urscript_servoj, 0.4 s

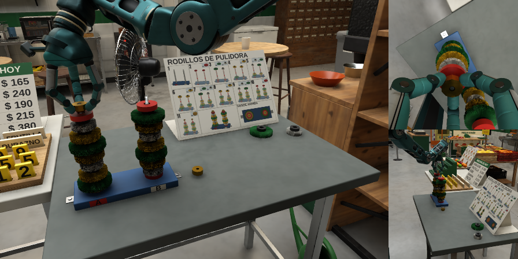R joints -13 49 64 40 -101 113, 599 191 246, 0 0 -100, 4 -100 0, 24, tips 0 -21 152, 17 10 150, -18 10 151. Torso joints 833. Base. Camera 29 472 452, 58 -69 -42, -77 -64 -2
servoj([-0.2292, 0.8533, 1.1100, 0.6924, -1.7542, 1.9689])
rq_move(214)
set_thumb([0.000, -0.021, 0.152])
set_index([0.017, 0.010, 0.150])
set_middle([-0.018, 0.010, 0.151])
set_torso([0.833])
set_base([0.000, 0.000, 0.0000])

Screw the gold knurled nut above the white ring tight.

servoj([-0.2724, 0.7296, 1.3692, 0.4236, -1.5308, 2.5571])
rq_move(239)
set_thumb([0.000, 0.001, 0.141])
set_index([-0.005, -0.003, 0.137])
set_middle([0.008, -0.005, 0.134])
